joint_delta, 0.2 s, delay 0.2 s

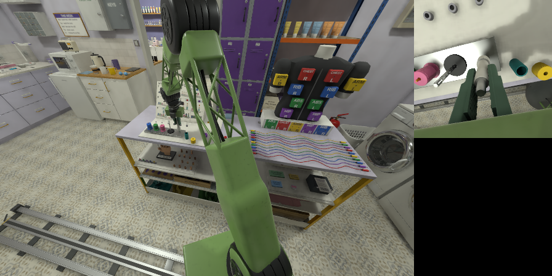R joints -12 34 102 -9 38 47, 847 150 948, 12 -7 -99, -47 -88 0, 17. Torso joints 564. Base. Head -16 40. Camera 22 172 1495, 74 -21 -64, -27 -96 0

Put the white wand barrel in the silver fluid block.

R501501502500497500497 B500500500 E500500
